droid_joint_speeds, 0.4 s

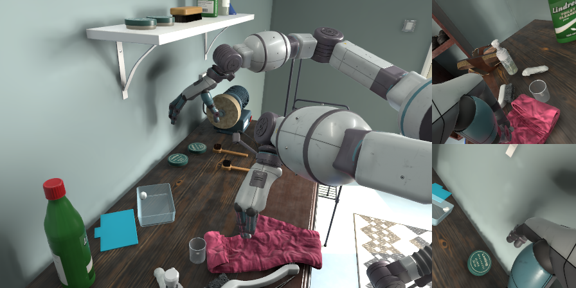R joints -14 116 48 93 89 -51 29, 830 -479 167, 0 0 -100, 100 -1 0, 119, tips 22 -23 147, 30 139 148, 6 139 149. L joints 144 19 -109 103 80 -103 141, 738 18 80, 1 0 -100, -48 -88 0, 0, tips 19 -46 154, 25 -65 155, 9 -56 78. Torso joints 281. Camera 899 553 597, -13 -88 -46, -99 13 3

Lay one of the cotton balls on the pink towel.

[0.01, 0.00, 0.00, 0.01, 0.00, -0.01, 0.00, 0.00, 0.000, 0.000, 0.000, 0.000, 0.000, 0.000, 0.000, 0.000, 0.000, -0.09, 0.01, -0.07, 0.05, -0.09, 0.06, 0.09, 1.00, 0.000, 0.000, 0.000, 0.000, 0.000, 0.000, 0.000, 0.000, 0.000, -0.004]
